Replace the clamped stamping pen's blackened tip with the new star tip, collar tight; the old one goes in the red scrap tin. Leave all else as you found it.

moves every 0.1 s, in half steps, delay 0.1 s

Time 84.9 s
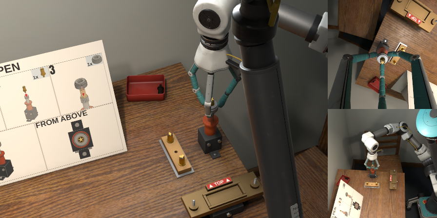C548 R523744475500600500413500451034t500477699i521512699m480511699e605694447

R500496497503366500500t500498500
R500498497503366500500m499501500e497522515
R499498494500364500500
R499498494500364500500
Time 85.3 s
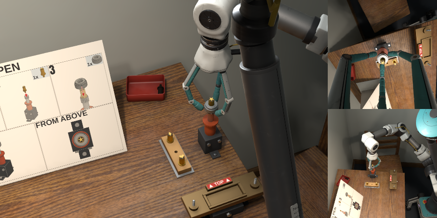C548 R523744475500600500486500401037t500475699i522512699m478512699e605698450

R500498497500364500500e495522514
R501498498500366500500
R500496497500366500500
R500496497500366500500
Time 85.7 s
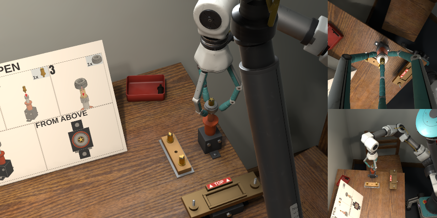C548 R523744475500600500555500416038t500475699i522512699m478512699e604701452

R500498497502364501500e496520512
R500498497502364501500
R501498496502364501500
R498498496500366500500e498506503
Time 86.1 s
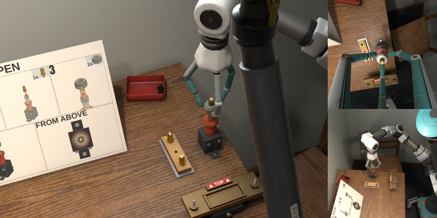C548 R523744475499600500599500483038t500475699i522512699m478512699e604704454

R500498497500366500500e500500500
R498496496500366500500
R499496494500364500500e497500500
R498500499500364500500e498498499
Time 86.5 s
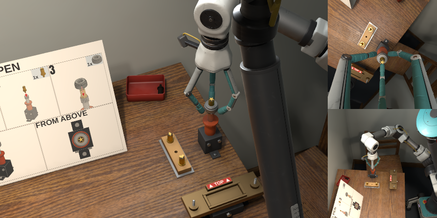C548 R523744475500600499580500560038t500475699i522512699m478512699e603704454

R498496499502366501500
R501496496502366501500e499508504
R500498497500366500500e500500500
R500498497500364500500
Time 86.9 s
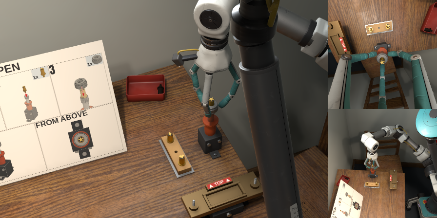C548 R523744475500600500511500599038t500475699i522512699m478512699e604704453

R498496496500364500500
R500498497500364500500e499518509
R501500498500372500500
R500496497500410500500
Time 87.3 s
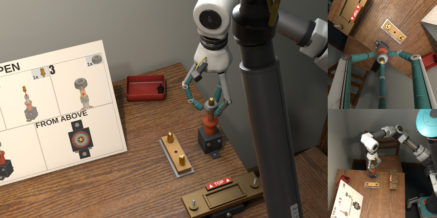C548 R523744475500600500435500576038t500475699i522512699m478512699e603705454

hold
hold
R500498497
hold
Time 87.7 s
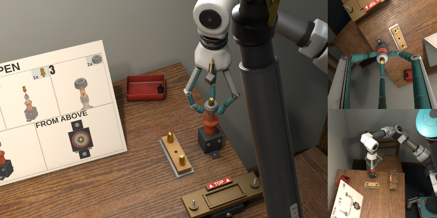C548 R523744475500600499421500562038t500475699i522512699m478512699e603706454

Rt500502500i498499500m502499500
Rt500505500i496498500m504498500
hold
R500498497500502500500t500504500i496497500m504498500
R500498497500504500500t500499500i500500499m504498500
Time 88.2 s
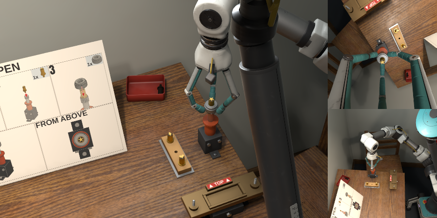C548 R523744475500600499421500562031t500478700i519511700m481511699e603706454

R500498497500508500500t500503499i495497498m504498499
R500498497501520498500t500508498i490494497m508495497
R498496496501556498500t500509498i489494497m508494497
R498496496502594501500i489495497e505494496
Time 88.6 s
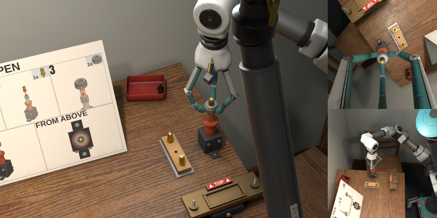C548 R523744475501600500431501572029t500479699i519510699m483511699e602706454

R500498497502620501500
R501498496500630500500m508495497e505488493
R500498497500634500500
R500496497500634500500e504484491
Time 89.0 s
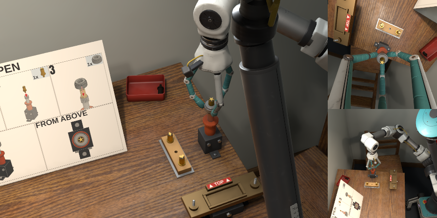C548 R523744475500600500499500600029t500479699i518510699m482510699e604703453

R500498497500634500500
R500496497500634500500
R500498497500634500500e501484491
R500498497501634498500
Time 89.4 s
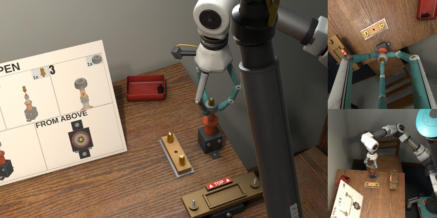C548 R523744475500600499572501570029t500479699i518510699m482510699e604700451

R500496497501634498500t500509497m510494497
R500498497500634500500t500508497i491495497m509494497
R500498497500634500500t500508498e502484490
R500496497500634500500t500509498i490494497m511493497
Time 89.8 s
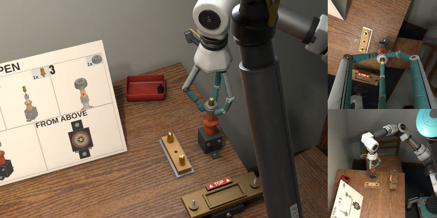C548 R523744475500600499600500496029t500479699i518511699m482510699e605697449

R500496497501634498500t500507498i491495497m509494497
R500498497501634498500t500509497i490494497m511493496e499482487
R500498497500634500500t500508498i491495498m509494497
R500496497502634501500i491494497m510494496
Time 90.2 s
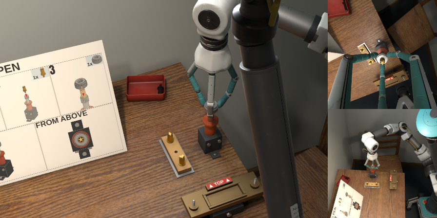C548 R523744475500600500566500425029t500479699i518511699m482510699e605693446

R500496497500634500500t500507498m509494497e498498499
R500498497500634500500
R500498497500634500500e497510508
R500496497501634498500
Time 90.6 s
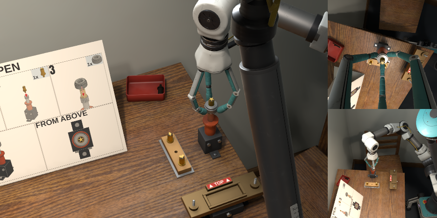C548 R523744475500600500491500400029t500479699i518510699m482510699e606692445

R500498497500634500500e496512509
R500496497500636500500
R501498498500636500500
R500496497500634500500e498504503
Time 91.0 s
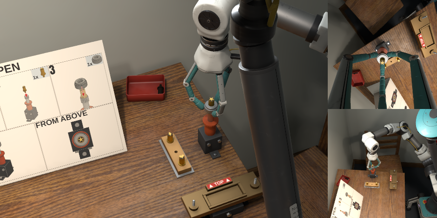C548 R523744475500600500421500439029t500479699i519510699m482511699e606692445

R500496497500634500500
R500498497500626500500
R500496497500590500500i490496497m508493497
hold
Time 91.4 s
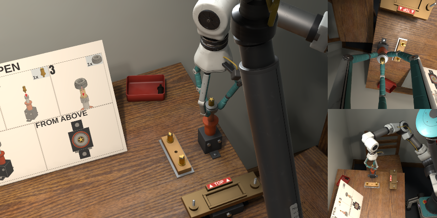C548 R523744475500600500401500511029t500479699i518511699m482510699e605691444

hold
hold
hold
R500496497500498500500t500505499i492496498m507495498
R500496497500488500500t500502499i497499499m502498499
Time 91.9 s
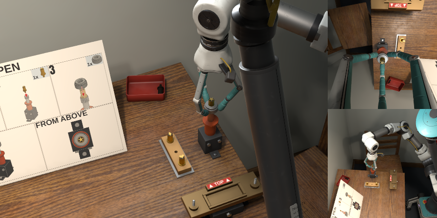C548 R523744475500600500401500513029t500479699i518511699m482510699e605691444

R500498497500450500500t500499500i501500500m499500500
R500498497500408500500t500499500i501501500m499501500
R500498497500380500500t500498500i502500500m499502500
R500498497501370498500t500498500i502501500m499502500e495524518
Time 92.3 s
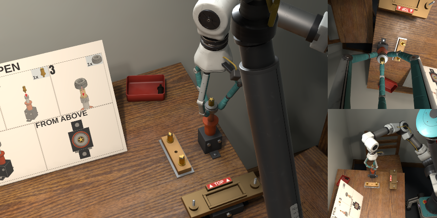C548 R523744475500600500402500479033t500477699i520512700m480510699e605693446

R500498497501366498500
R499496494500364500500m498501500
R500498497500364500500t500499500i501500500
R500498497500366500500e500524514
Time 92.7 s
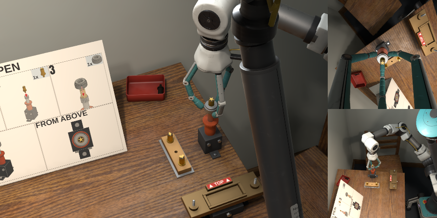C548 R523744475500600500448500414036t500476699i521513700m479512699e605697449

R500498497502366501500
R499496494500366500500
R500498497500364500500e496520512
R500498497500366500500
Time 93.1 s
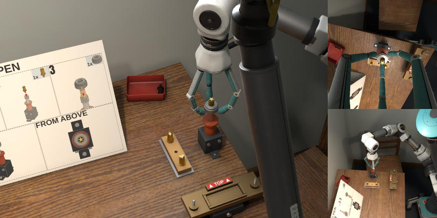C548 R523744475500600500527500404038t500475699i522513700m478513700e604700451

R500498497500366500500
R500496497502366501500
R500496497502364501500
R500498497500364500500e498520510
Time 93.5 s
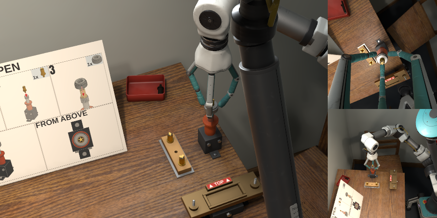C548 R523744475500600500589500454038t500475699i522513700m478513700e604704453

R501498496500364500500e495504504
R498498496500366500500e501498498
R498496496500366500500
R500496497500366500500
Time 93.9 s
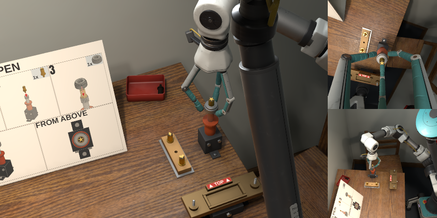C548 R523744475500600500591500543038t500475699i522513700m478513700e604704453

R500498497500364500500e500506503
R500498497500364500500e500500500
R501496496502366501500
R498498496500366500500e497500500
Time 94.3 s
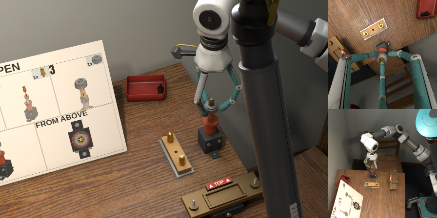C548 R523744475500600500531500595038t500475699i522513700m478513700e603704453

R498500499500366500500e500500500
R500496497500364500500
R501496496500364500500
R500500497500372500500e499518509
